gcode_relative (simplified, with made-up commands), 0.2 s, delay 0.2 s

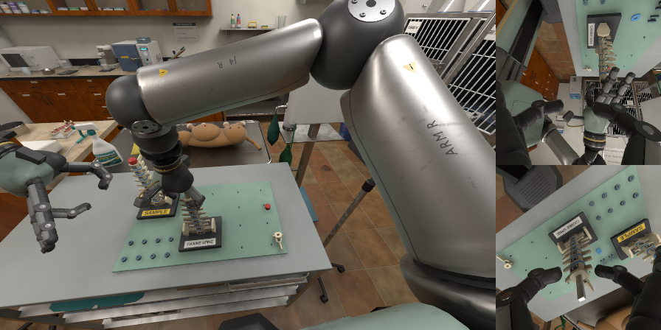R 445 116 245, 7 5 -100, 51 85 8, 42, tips 0 -31 129, 23 102 129, 0 29 131, -23 101 131. L 413 265 342, -17 -70 -69, 97 -23 -1, 38, tips 0 28 129, 23 -102 130, 0 -27 131, -23 -102 130. Base. Camera 139 -13 636, 73 -14 -67, -18 -98 0

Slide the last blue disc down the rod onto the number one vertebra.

T1 G91 G1 X7.3 Y-11.5 Z18.3 A-2.4 B-4.9 C17.2 S42.0
T2 G91 G1 X34.8 Y13.7 Z-44.0 A6.8 B1.4 C19.1 S33.9
